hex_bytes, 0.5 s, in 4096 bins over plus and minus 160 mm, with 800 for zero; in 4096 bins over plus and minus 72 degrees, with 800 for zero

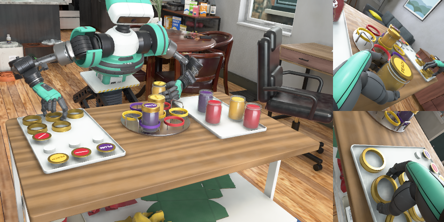R -418 560 1283, 1 100 -1, 96 -1 -29, 66, tips 15 7 124, 24 88 125, 6 88 125, -10 40 60, -21 40 54. L -5 527 1536, -92 25 -32, -32 2 95, 59, tips 15 -10 125, 21 -84 125, 4 -85 125, -13 -85 122, -27 -81 109. Base. Camera 580, 2 37 93, 100 -6 0

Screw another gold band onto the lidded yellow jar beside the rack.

8318356F67FF8017A77948008008008008008008008008008028107E37FA80F7E480080080080080080088F800800800800800800800800800800800800800800800800800800
